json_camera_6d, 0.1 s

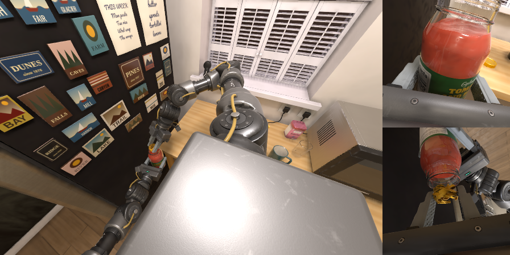R -192 97 632, -47 82 33, 62 58 -53, 38. L -189 172 728, 26 -62 74, 97 19 -18, 74. Camera 729, 0 -68 -73
{"right": {"position": [-0.192, 0.097, 0.632], "rotation": [0.627, 0.044, 0.778, 0.621, 0.576, -0.532], "gripper": 0.038}, "left": {"position": [-0.189, 0.172, 0.728], "rotation": [0.031, -0.764, -0.644, 0.965, 0.190, -0.179], "gripper": 0.074}}

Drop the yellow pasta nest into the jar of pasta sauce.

{"right": {"position": [-0.192, 0.099, 0.633], "rotation": [0.627, 0.044, 0.778, 0.620, 0.577, -0.532], "gripper": 0.037}, "left": {"position": [-0.189, 0.172, 0.726], "rotation": [0.031, -0.762, -0.647, 0.965, 0.191, -0.178], "gripper": 0.064}}
